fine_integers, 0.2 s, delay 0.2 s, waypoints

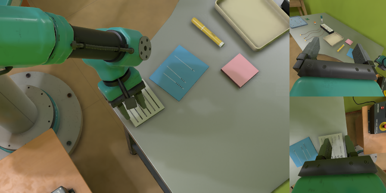R 584 -93 77, 40 -37 -84, -69 -72 0, 39. L 509 274 304, 99 -1 -13, -1 -100 -4, 94. Camera 678 -373 935, -8 34 -94, 98 19 -1
58397,-9301,7710,26226,-10555,7802,3920,50873,27414,30387,-23487,559,-20530,9400

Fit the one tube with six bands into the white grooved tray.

55859,-6741,14710,26222,-10413,7851,9400,50874,27415,30380,-23487,555,-20525,9400
